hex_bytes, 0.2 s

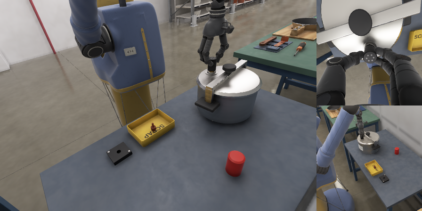R 217 328 761, 0 100 0, -91 0 -43, 25, tips 0 -24 176, 15 23 178, -15 23 178. Base. Camera 1322, -6 59 80, 99 10 0

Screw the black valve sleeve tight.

8118068018117F4CD3EEF800800800800800800800800800800800800
